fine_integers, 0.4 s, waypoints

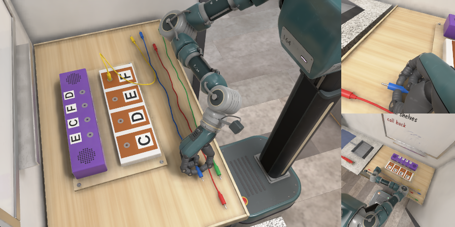R 421 147 16, 3 49 -87, 100 -3 1, 0, tips 18 35 106, 19 56 108, 6 43 70, -10 40 63, -21 39 56. Base. Camera 618 459 824, -20 -54 -82, -94 35 -1
42140,14723,1602,-19733,-19141,-5238,0,1782,3475,10573,1886,5622,10752,648,4323,7025,-994,3984,6261,-2085,3908,5643,0,0,0

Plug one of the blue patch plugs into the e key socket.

42988,13104,5438,-19818,-21260,-4486,35,1786,3862,10441,1959,5192,10619,654,4330,6512,-990,4038,5856,-2078,3953,5286,-72,22,-9
